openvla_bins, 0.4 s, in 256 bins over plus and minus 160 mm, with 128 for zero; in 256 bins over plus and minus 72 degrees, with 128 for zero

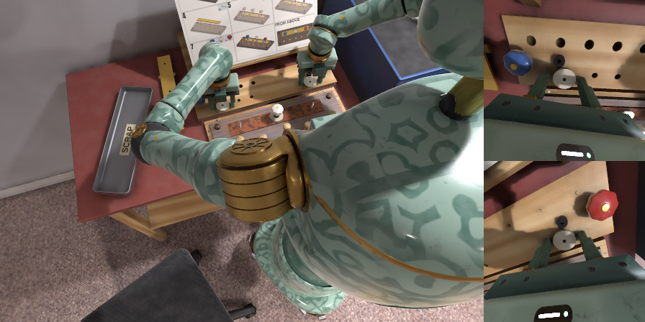R 227 -267 1008, 2 38 92, 99 -12 2, 54. L -63 -183 981, 3 39 92, 99 -12 2, 54. Base. Camera 865, -3 -38 -92

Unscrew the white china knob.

129 115 98 128 128 128 126 128 113 93 128 128 128 126 128 128 128
